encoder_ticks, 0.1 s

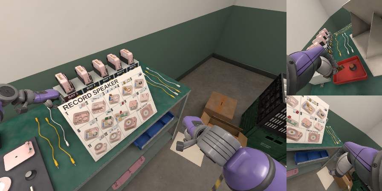R joints 18 40 -37 135 4 -84 51, 367 -143 149, 10 0 -99, 99 1 10, 17, tips 15 25 124, 15 69 126, 7 44 74, -10 40 66. L joints 31 63 -22 71 97 -48 -48, 479 459 133, 11 -6 -99, -89 44 -12, 0, tips 14 -40 124, 23 -53 125, 5 -53 125, -10 -43 56. Torso joints 525. Base. Head 5 45. Camera 101 7 624, 71 6 -70, 8 -100 0
2257,2502,1631,3587,2099,1093,2630,17,15,25,124,15,69,126,7,44,74,-10,40,66,2397,2761,1802,2854,3152,1497,1500,0,14,-40,124,23,-53,125,5,-53,125,-10,-43,56,525,0,0,2048,2100,2557

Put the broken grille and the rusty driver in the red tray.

2257,2502,1631,3587,2099,1093,2630,17,15,24,124,15,69,125,7,44,74,-10,40,66,2467,2661,1764,2748,3100,1509,1459,0,16,-54,119,22,-45,122,5,-47,122,-10,-43,56,525,0,0,2048,2100,2557
